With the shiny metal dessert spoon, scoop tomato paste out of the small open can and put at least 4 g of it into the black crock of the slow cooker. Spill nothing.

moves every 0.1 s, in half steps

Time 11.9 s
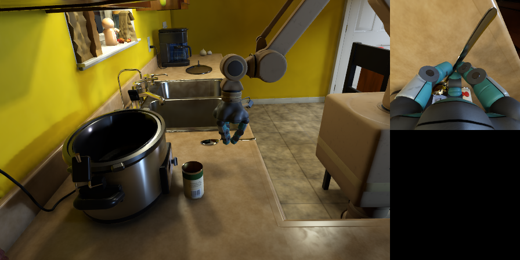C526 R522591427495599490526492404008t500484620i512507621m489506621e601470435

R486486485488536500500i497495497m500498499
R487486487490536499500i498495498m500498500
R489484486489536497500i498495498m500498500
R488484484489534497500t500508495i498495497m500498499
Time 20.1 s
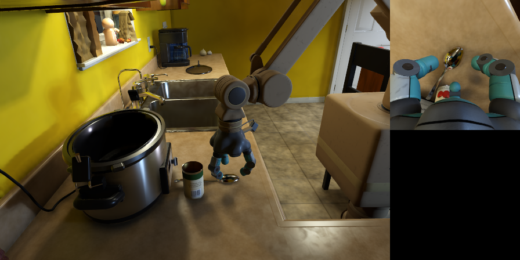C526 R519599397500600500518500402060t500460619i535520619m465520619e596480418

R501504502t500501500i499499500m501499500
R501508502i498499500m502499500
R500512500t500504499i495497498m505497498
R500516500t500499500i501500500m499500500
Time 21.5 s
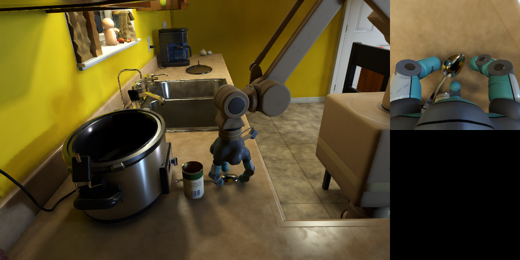C526 R519605397500600500518500402054t500463619i533519619m468519619e593484417

Rt500504500i497498500
Rt500504500i497498500m504498500
Rt500504500i497498500m504498500
Rt500504500i497498500m504498500
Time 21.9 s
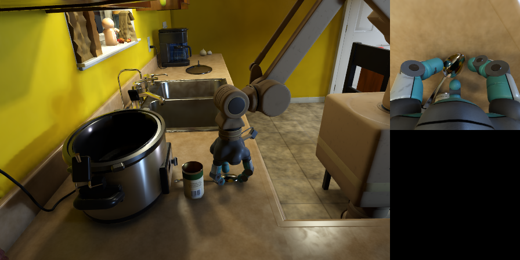C526 R519605397500600500518500402046t500468619i530517619m471517619e593484417

Rt500504500i497498500m504498500
Rt500504500i497498500m504498500
Rt500504500i496498500m504498500
Rt500504500m504498500
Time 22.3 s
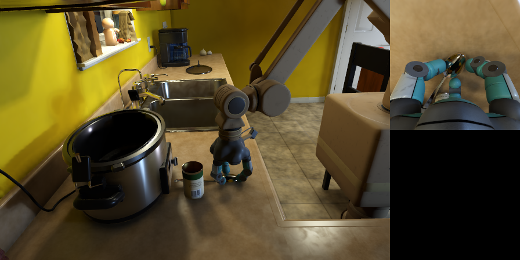C526 R519605397500600500518500402036t500473619i526515619m476514619e593484417

Rt500504500i496498500m504498500
Rt500499500i499500500m501499500
Rt500502499i496498498m504498498
Rt500503498i495497497m505497496
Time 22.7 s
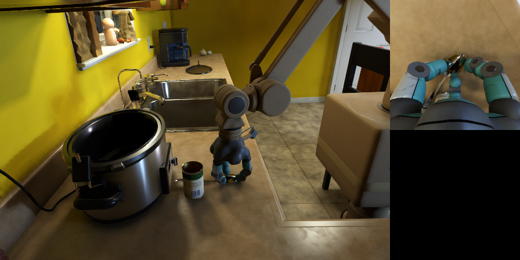C526 R519605397500600500518500402034t500474620i525514620m477513620e593484417

hold
R501500502
hold
hold
R504502502500504500500
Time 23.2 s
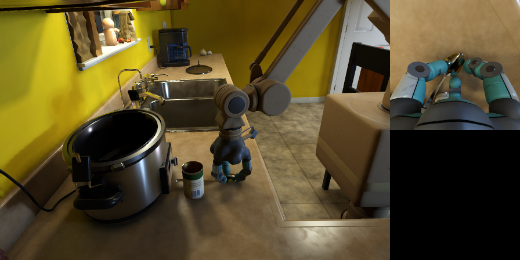C526 R519605397500600500518500402031t500475619i523513619m478513619e593484417

R508502502500508500500
R514502503500514500500
R518502503500520500500
R521502503500524500500
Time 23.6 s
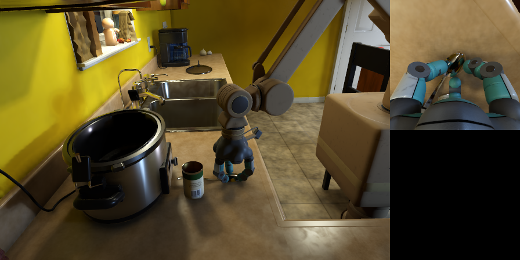C526 R521605398499600500509500400030t500475619i523513619m478513619e594483417

R523502502500528500500
R519502500499532498500
R514502496499534498500
R509502492500536500500
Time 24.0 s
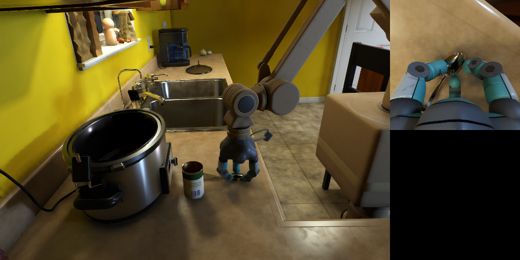C526 R525605398500600500488500401030t500475619i523513618m478513618e595481417

R506502491500538500500
R504502488500538500500
R503502489500538500500
R502502487500540500500
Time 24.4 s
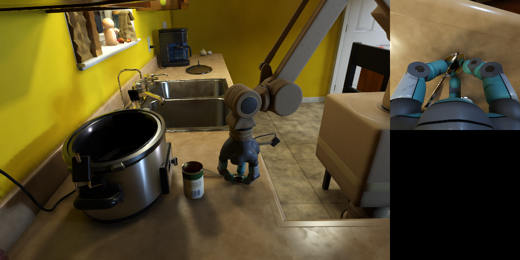C526 R526605396500600500466500406030t500475619i522513618m478512618e596481416

R502502487500540500500
R502504487498540501500
R503502489498538501500
R504502488499538498500
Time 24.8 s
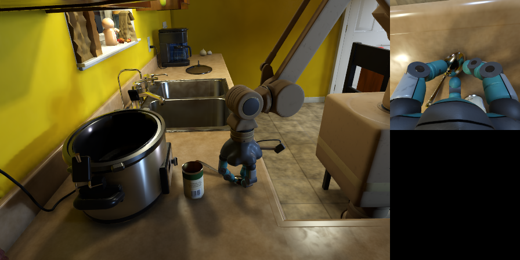C526 R526605393499600500439500421030t500475619i522513618m479512618e596481415

R503504486499540498500
R502504487500540500500
R502502487498540501500
R502502487498540501500
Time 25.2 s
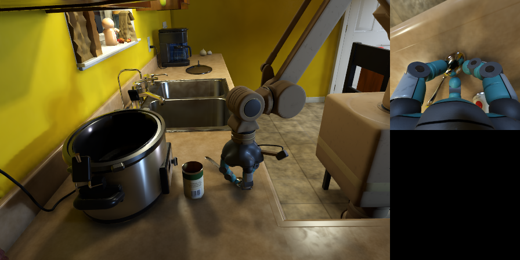C526 R527605391500600500420500441029t500475619i522513618m479512618e596481414

R502504487500540500500
R502504487500538500500
R502504487500538500500
R502504487498540501500
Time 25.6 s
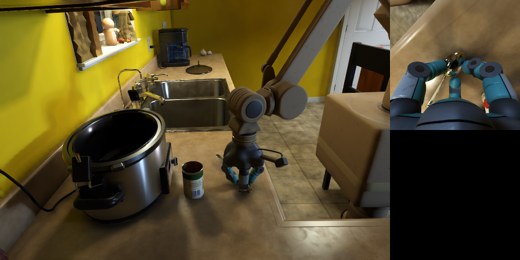C526 R527605389500600500407500464029t500475619i522513618m479512618e596481413

R503504486498540501500
R502504485498540501500
R501504483500540500500
R503504482500540500500
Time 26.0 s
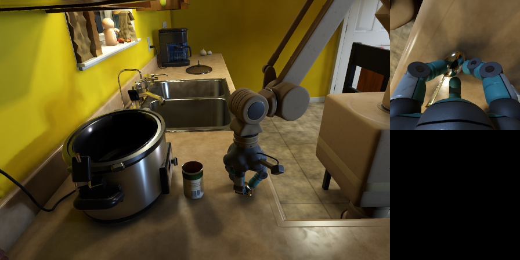C526 R527605386500600500400500492029t500475619i522513618m479512618e596482411

R504504483500538500500
R504504483498538501500
R502504485498540501500
R502504485500540500500
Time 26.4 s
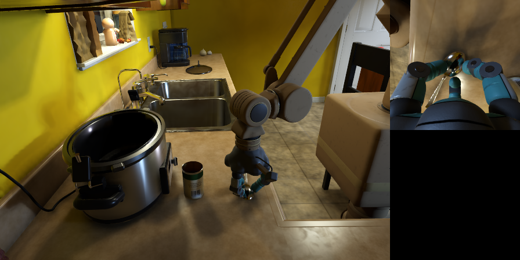C526 R528605383500600500402500519029t500475619i522512618m479512618e597482410

R503504482500540500500
R503504482498540501500
R503504482498538501500
R502504485500538500500
